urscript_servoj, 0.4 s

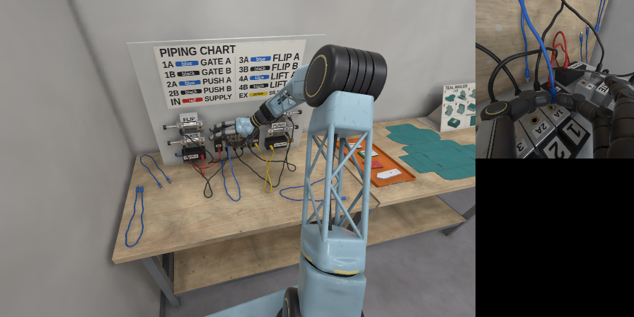R joints 26 36 16 94 48 53 -125, 824 2 164, 29 66 -70, 5 72 69, 5, tips 0 -18 161, 30 94 176, 0 10 161, -30 94 176. Torso joints 468. Base. Head -16 40. Camera 22 180 750, 74 -21 -64, -28 -96 0
servoj([0.4508, 0.6245, 0.2723, 1.6417, 0.8294, 0.9184, -2.1762])
rq_move(247)
set_thumb([0.000, -0.018, 0.161])
set_index([0.030, 0.094, 0.176])
set_middle([0.000, 0.010, 0.161])
set_ring([-0.030, 0.094, 0.176])
set_torso([0.468])
set_base([0.000, 0.000, 0.0000])
set_head([-0.2810, 0.6981])

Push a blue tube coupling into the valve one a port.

servoj([0.4424, 0.6421, 0.2701, 1.6143, 0.8143, 0.9358, -2.1633])
rq_move(255)
set_thumb([0.000, -0.005, 0.152])
set_middle([0.000, -0.004, 0.152])
set_base([0.000, 0.000, 0.0002])
